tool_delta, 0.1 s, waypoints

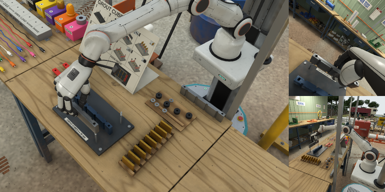R -200 873 650, -2 100 -3, -69 -4 -72, 12, tips 21 51 176, 34 84 178, 9 84 178, -15 60 80, -31 59 72. Base. Camera 1011, 6 77 64, 100 -7 0

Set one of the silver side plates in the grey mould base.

R500499501501500500488t503528489i497486495m499485493r500500500l501500500
